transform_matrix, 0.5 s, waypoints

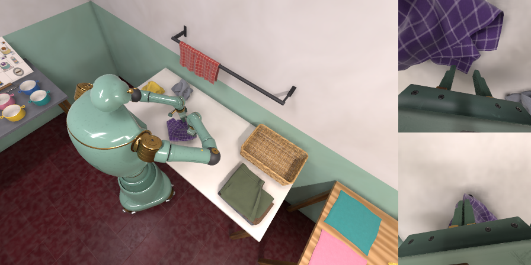R 422 -219 105, 9 1 -100, -98 -17 -9, 2. L 490 -40 55, 12 -5 -99, 43 90 1, 41. Base. Camera -135 -633 1288, 43 29 -86, 64 -77 6
right matrix: 0.170 -0.981 0.091 0.422 -0.985 -0.170 0.008 -0.219 0.008 -0.091 -0.996 0.105; gripper: 0.002
left matrix: -0.896 0.427 0.119 0.490 0.424 0.904 -0.049 -0.040 -0.129 0.007 -0.992 0.055; gripper: 0.041
base: 0.000 0.000 0.000

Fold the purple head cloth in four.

right matrix: 0.169 -0.981 0.091 0.422 -0.986 -0.169 0.008 -0.219 0.008 -0.091 -0.996 0.105
left matrix: -0.896 0.428 0.122 0.491 0.425 0.904 -0.051 -0.043 -0.132 0.006 -0.991 0.048
